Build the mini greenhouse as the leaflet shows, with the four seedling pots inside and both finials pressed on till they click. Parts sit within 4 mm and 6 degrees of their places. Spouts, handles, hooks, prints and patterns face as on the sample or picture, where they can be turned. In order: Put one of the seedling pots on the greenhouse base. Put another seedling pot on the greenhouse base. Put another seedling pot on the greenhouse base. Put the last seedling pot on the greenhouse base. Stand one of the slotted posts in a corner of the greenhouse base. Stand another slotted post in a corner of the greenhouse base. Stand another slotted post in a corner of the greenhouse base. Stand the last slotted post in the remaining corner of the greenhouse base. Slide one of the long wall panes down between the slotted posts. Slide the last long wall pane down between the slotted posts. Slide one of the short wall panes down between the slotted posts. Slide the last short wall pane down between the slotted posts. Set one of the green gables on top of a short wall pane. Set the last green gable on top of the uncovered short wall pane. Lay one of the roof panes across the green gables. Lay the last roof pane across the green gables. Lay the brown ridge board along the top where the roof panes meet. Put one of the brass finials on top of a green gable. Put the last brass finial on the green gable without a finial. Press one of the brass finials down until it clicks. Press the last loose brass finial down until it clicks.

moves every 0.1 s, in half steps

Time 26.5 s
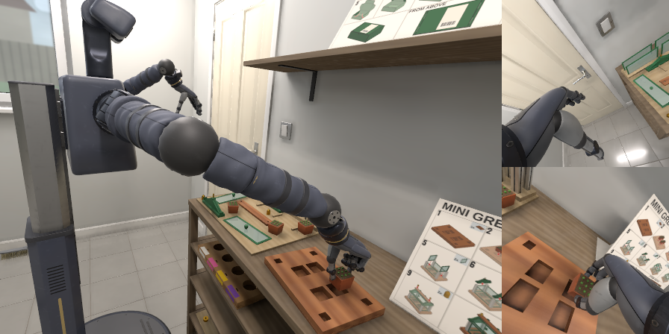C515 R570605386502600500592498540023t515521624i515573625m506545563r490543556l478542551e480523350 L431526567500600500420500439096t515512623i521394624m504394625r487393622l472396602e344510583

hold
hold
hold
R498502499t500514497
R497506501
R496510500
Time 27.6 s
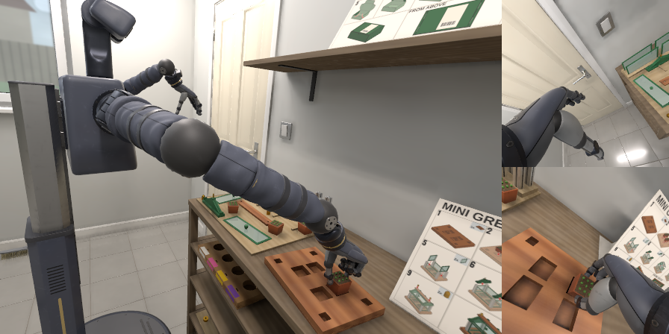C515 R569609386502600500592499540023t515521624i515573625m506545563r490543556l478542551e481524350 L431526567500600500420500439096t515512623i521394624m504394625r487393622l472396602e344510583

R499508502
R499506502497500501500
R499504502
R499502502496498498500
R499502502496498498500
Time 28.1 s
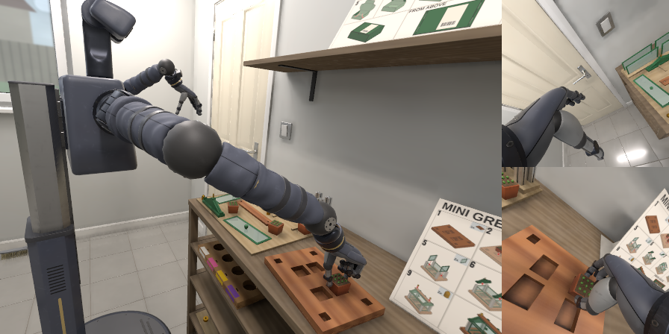C515 R569611387502600498592499540023t515521624i515573625m506545563r490543556l478542551e481525351 L431526567500600500420500439096t515512623i521394624m504394625r487393622l472396602e344510583

R499502502496500498500
R499502502496500498500
R499502502496500498500
R499502502496500500500
R499500502496500500500
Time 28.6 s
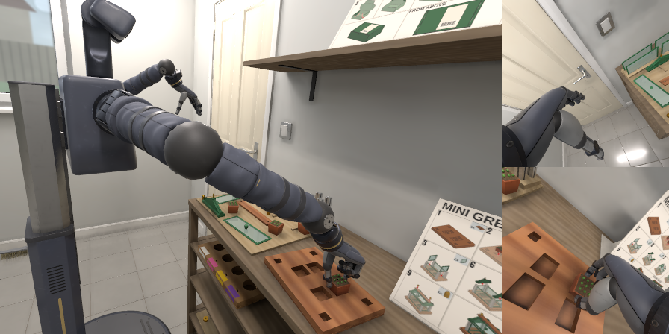C515 R569612387503600494592500540023t515521624i515573625m506545563r490543556l478542551e482525351 L431526567500600500420500439096t515512623i521394624m504394625r487393622l472396602e344510583

R499502502
R497504501498500499500
R498508499498500499500
R498510499
R498508499
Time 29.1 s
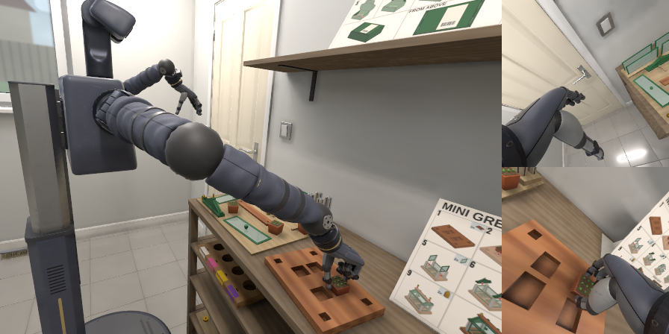C515 R569613387503600493592500540023t515521624i515574625m506545563r490543556l478542551e482525351 L431526567500600500420500439096t515512623i521394624m504394625r487393622l472396602e344510583

hold
R500500500
hold
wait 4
Rt500507499i501492499
R497500501t500501500i500499500
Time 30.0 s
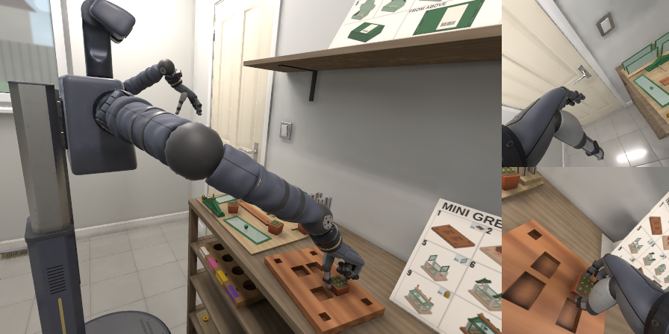C515 R569613387503600493592500540023t515521624i515574625m506545563r490543556l478542551e482525351 L431526567500600500420500439096t515512623i521394624m504394625r487393622l472396602e344510583

Rt500499500i500501500
Rt500497500i500502500
Rt500496500i500503500
R500500500t500492500i500506500m500499502r500499502l500499501
Ri500507500m500499506r500498504l500499504
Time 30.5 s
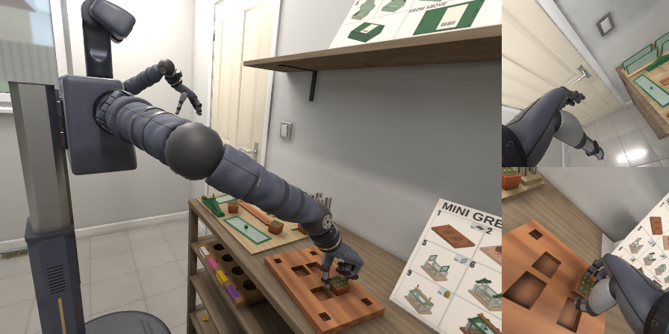C515 R568613387503600492591500540029t514518624i514577625m506545563r490543556l478542551e482525351 L431526567500600500420500439096t515512623i521394624m504394625r487393622l472396602e344510583

Ri501504500m500500507r500497505l500499503
Rt501498500m500500506r500499506l501499505
Rm500500506l500500503
R500490500r500500504l500500503
R499472502l500500502
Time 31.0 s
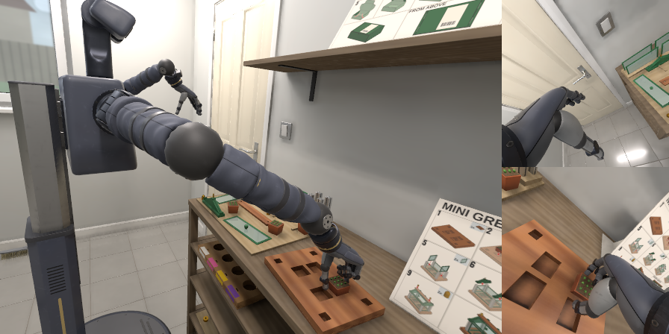C515 R568613387503600492592500540037t515512624i515582625m506544572r490541563l478540557e482525351 L431526567500600500420500439096t515512623i521394624m504394625r487393622l472396602e344510583

R491456511m500500501r500500502
R476454533500502500500m500500501
R461462557500504500500r500500501l501500501
R449478578502506501500
R442490588502506501500
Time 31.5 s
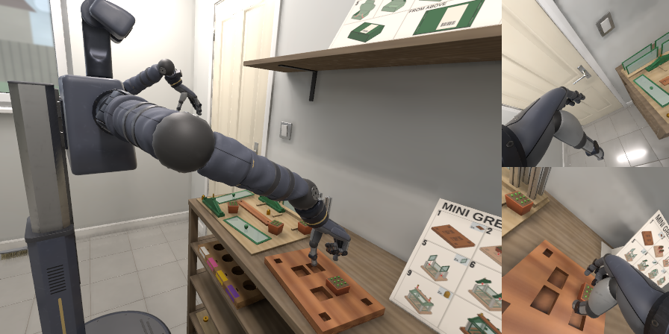C515 R560602399503600493593500538037t515511624i515582625m506544574r490540566l479540559e479521348 L431526567500600500420500439096t515512623i521394624m504394625r487393622l472396602e344510583

R441496592502506501500l500499501
R439498591502506501500
R438500593504506502500
R438498593504506502500
R438498593501506503500
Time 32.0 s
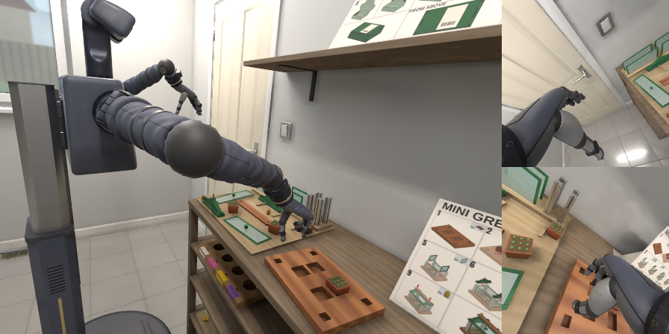C515 R545601422502600495594499533037t515511624i515582625m506544574r490540566l478539560e483525352 L431526567500600500420500439096t515512623i521394624m504394625r487393622l472396602e344510583

R439498591501506503500
R441498592502506501500e538532546
R439498591502506501500e541536556
R439498591502506501500e542536563
R439500591502506501500
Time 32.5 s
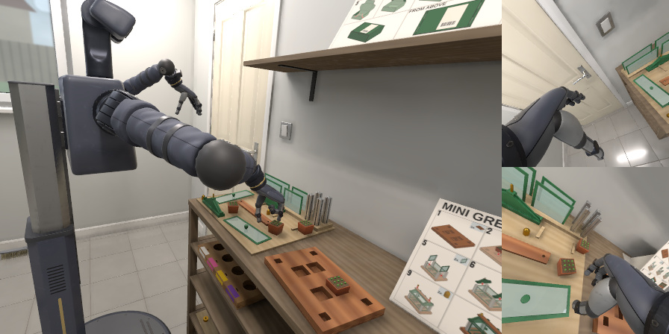C515 R526601450501600496596500527037t515511624i515582625m506544574r490540566l478539560e493535366 L431526567500600500420500439096t515512623i521394624m504394625r487393622l472396602e344510583

R438498593502506501500
R438498593502506501500
R439500591502506501500
R439500591502506501500e523542605
R439498591502506501500e518534611
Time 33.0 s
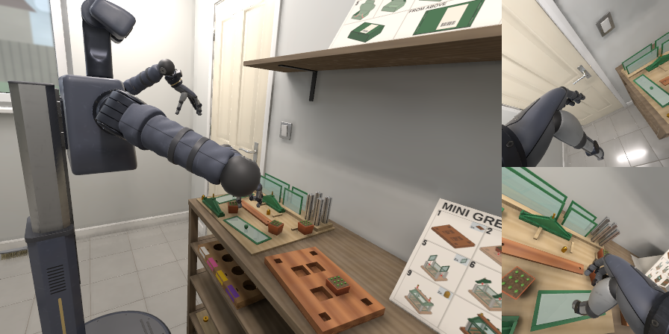C515 R511600473501600498598500521037t515511624i515582625m506544574r490540566l478539560e502547391 L431526567500600500420500439096t515512623i521394624m504394625r487393622l472396602e344510583

R440498589502506501500e509532612
R442500588502506501500e499532609
R451506574e491528593
R464514550500502500500e489522563
R479516528e491516535
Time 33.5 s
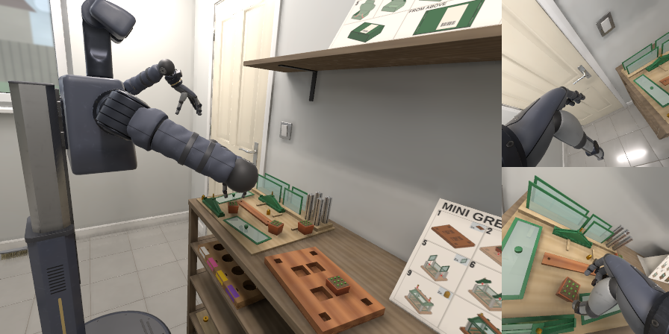C515 R495602496500600499599500516037t515511624i515582625m506544574r490540566l478539560e501555417 L431526567500600500420500439096t515512623i521394624m504394625r487393622l472396602e344510583

Re496506514
R500502500
hold
hold
R502520501502502501500
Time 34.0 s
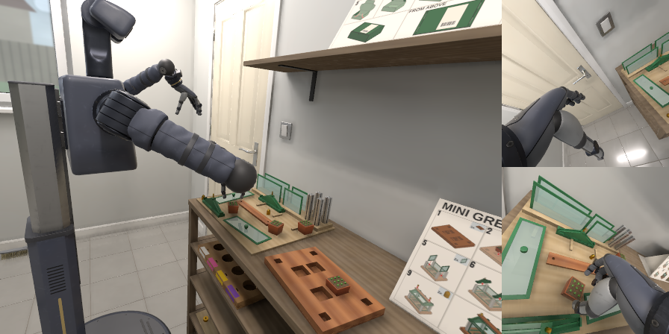C515 R495603497500600499599500516037t515511624i515582625m506544574r490540566l478539560e501556419 L431526567500600500420500439096t515512623i521394624m504394625r487393622l472396602e344510583

R504538502
R502544501
R502538501
R500524500
hold
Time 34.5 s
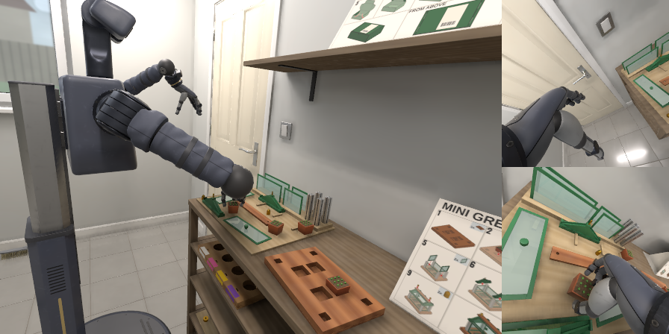C515 R495612498500600500599500515037t515511624i515582625m506544574r490540566l478539560e499560418 L431526567500600500420500439096t515512623i521394624m504394625r487393622l472396602e344510583

hold
Rt500504500i500496500
Rt500505500i500495500
Ri500495500
Rt500504500i500495500
Rt500503500i500495500
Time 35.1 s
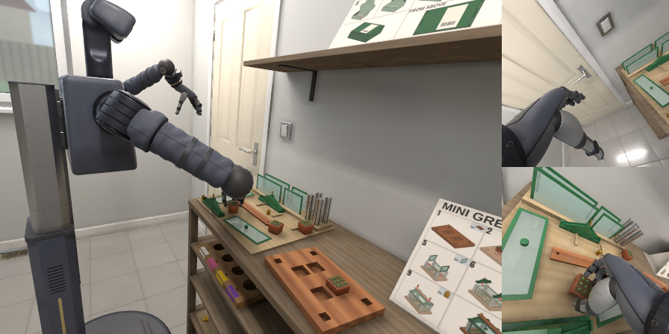C515 R495612498500600500599500515029t515516624i515577625m506544574r490540566l478539560e499560418 L431526567500600500420500439096t515512623i521394624m504394625r487393622l472396602e344510583

Rt500503500
Rt500503500i500496500
Rt499500500i500501500
Rt500504500i500496500m500500499
Rt501510499i501491499m500500497r500500497l501500497
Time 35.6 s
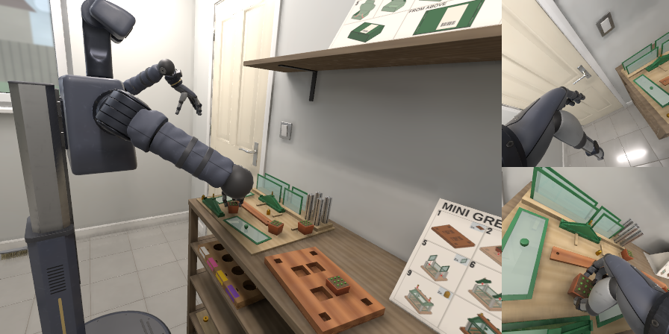C515 R495612498500600500599500515025t515518624i515574625m506544574r490540566l478539560e499560418 L431526567500600500420500439096t515512623i521394624m504394625r487393622l472396602e344510583

Rt501514497i501486497
Rm500500497r500500497
Rt501515497i501485497m500500497r500500497l501500497
Rm500500497r500500497
Rm500500497
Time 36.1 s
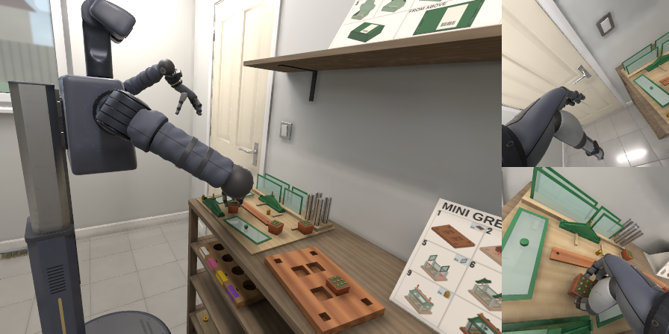C515 R495612498500600500599500515023t515520624i515572625m506544569r490540561l479539555e499560418 L431526567500600500420500439096t515512623i521394624m504394625r487393622l472396602e344510583

R500496500m500500497r500500497l500500498
R502480496500502500500
R506462487500504500500m500500497r500501497l500501498e510480492
R519458463500512500500e515474472
R533462438500520500500t500515497m500500497l500501499
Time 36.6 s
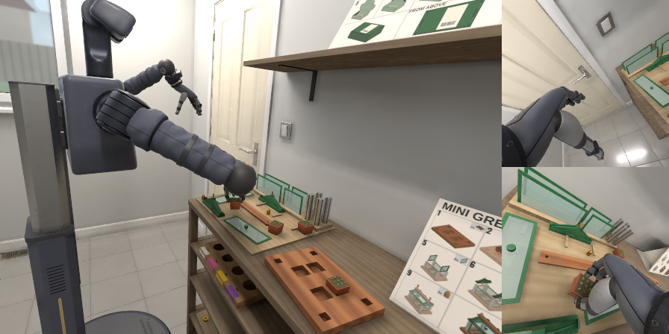C515 R498605492500600500600500509023t515520624i515572625m506544565r490541558l479540552e501557415 L431526567500600500420500439096t515512623i521394624m504394625r487393622l472396602e344510583

R543476416500526500500m500501498r499501499l500501499
R549488406500530500500
R551494402500532500500e498478418
R551496402500532500500r500501499l500501499e495474419
R551496402500532500500e490474421
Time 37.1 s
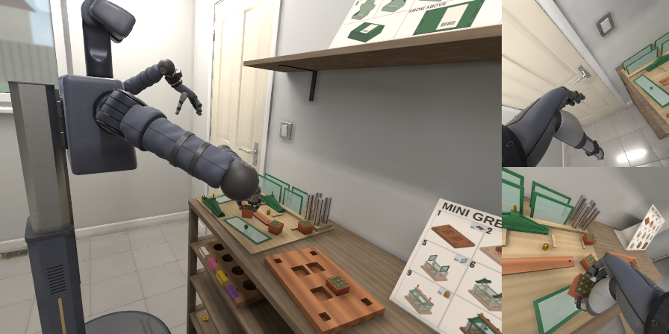C515 R512602466500600501598500480024t514520624i515572625m506545563r490542557l478541551e501551394 L431526567500600500420500439096t515512623i521394624m504394625r487393622l472396602e344510583

R550496404499532502500e486472424
R551496402500532500500e483468426
R552496401498532499500e481468430
R551496402498532499500e480466434
R552494405500532500500
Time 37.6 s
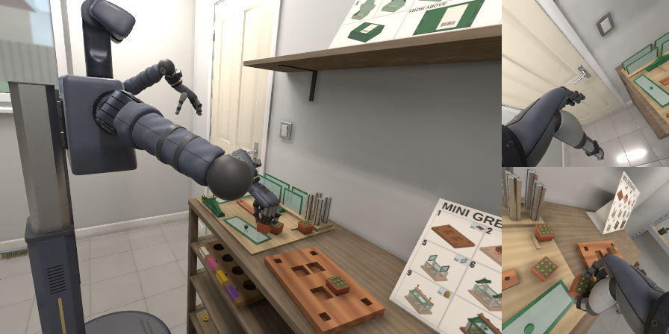C515 R526601439500600501587500451024t514520624i515572625m506545563r490542556l478542551e496542373 L431526567500600500420500439096t515512623i521394624m504394625r487393622l472396602e344510583

R550496404500532500500
R551496402498530499500
R551496402498530499500
R551494402500532500500
R551496402500532500500
